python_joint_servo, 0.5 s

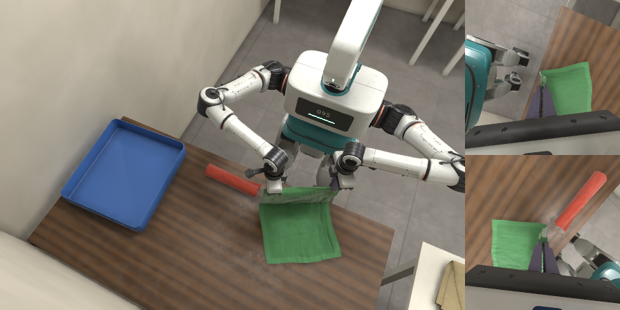R joints 107 25 -99 102 -74 86 -44, 422 -71 183, -1 0 -100, -87 -49 0, 4. L joints 121 42 -104 132 -68 80 25, 303 137 195, 0 0 -100, 87 49 0, 4. Torso joints 351. Base. Camera 917 47 1371, -42 -23 -87, -45 89 -2
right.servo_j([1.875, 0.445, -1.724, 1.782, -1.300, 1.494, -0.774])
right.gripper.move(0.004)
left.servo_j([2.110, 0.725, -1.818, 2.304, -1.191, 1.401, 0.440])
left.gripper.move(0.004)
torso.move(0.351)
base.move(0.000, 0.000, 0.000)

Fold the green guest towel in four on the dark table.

right.servo_j([1.804, 0.315, -1.768, 1.557, -1.337, 1.453, -0.873])
right.gripper.move(0.000)
left.servo_j([2.012, 0.793, -1.899, 2.202, -1.323, 1.389, 0.279])
left.gripper.move(0.006)
